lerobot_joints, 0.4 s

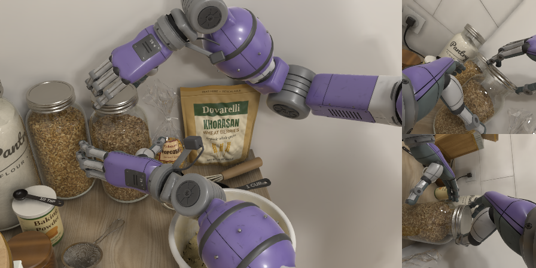R joints 76 47 -11 96 48 -86 -43, 606 -392 1166, 45 -46 -77, 74 67 2, 70, tips 21 9 125, 25 104 124, 4 84 125, -12 93 122. L joints 86 -13 -70 54 5 -19 129, 606 -334 1080, 9 -97 -22, -100 -8 -5, 96, tips 15 27 114, 21 -120 115, 4 -121 116, -13 -121 113. Torso joints 458. Camera 557 304 1583, -12 -78 -61, -99 14 2
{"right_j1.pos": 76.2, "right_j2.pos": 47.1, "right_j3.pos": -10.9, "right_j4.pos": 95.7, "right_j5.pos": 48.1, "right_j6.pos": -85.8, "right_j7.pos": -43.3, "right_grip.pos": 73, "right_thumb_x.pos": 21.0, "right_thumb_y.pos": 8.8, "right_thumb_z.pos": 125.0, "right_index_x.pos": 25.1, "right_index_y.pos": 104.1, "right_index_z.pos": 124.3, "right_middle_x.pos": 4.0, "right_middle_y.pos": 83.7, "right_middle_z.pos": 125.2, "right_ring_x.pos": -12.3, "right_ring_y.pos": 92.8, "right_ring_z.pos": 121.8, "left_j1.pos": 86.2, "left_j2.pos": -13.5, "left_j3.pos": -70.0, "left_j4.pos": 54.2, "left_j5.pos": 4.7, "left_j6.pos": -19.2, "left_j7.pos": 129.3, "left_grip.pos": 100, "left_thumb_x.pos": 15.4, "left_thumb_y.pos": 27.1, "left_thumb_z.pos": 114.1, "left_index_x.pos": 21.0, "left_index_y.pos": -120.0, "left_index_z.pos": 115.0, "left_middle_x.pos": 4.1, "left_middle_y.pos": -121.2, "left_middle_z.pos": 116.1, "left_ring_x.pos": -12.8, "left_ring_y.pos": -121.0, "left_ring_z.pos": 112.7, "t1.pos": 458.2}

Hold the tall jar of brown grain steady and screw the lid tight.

{"right_j1.pos": 76.1, "right_j2.pos": 47.0, "right_j3.pos": -10.9, "right_j4.pos": 95.6, "right_j5.pos": 48.4, "right_j6.pos": -86.0, "right_j7.pos": -43.0, "right_grip.pos": 58, "right_thumb_x.pos": 20.9, "right_thumb_y.pos": 50.1, "right_thumb_z.pos": 114.9, "right_index_x.pos": 20.9, "right_index_y.pos": 70.3, "right_index_z.pos": 126.8, "right_middle_x.pos": 4.0, "right_middle_y.pos": 83.5, "right_middle_z.pos": 125.2, "right_ring_x.pos": -12.4, "right_ring_y.pos": 92.6, "right_ring_z.pos": 121.8, "left_j1.pos": 86.2, "left_j2.pos": -13.5, "left_j3.pos": -70.0, "left_j4.pos": 54.2, "left_j5.pos": 4.7, "left_j6.pos": -19.2, "left_j7.pos": 129.3, "left_grip.pos": 100, "left_thumb_x.pos": 15.4, "left_thumb_y.pos": 27.3, "left_thumb_z.pos": 113.7, "left_index_x.pos": 21.1, "left_index_y.pos": -119.9, "left_index_z.pos": 115.1, "left_middle_x.pos": 4.1, "left_middle_y.pos": -121.4, "left_middle_z.pos": 116.2, "left_ring_x.pos": -12.7, "left_ring_y.pos": -120.7, "left_ring_z.pos": 112.8, "t1.pos": 458.4}
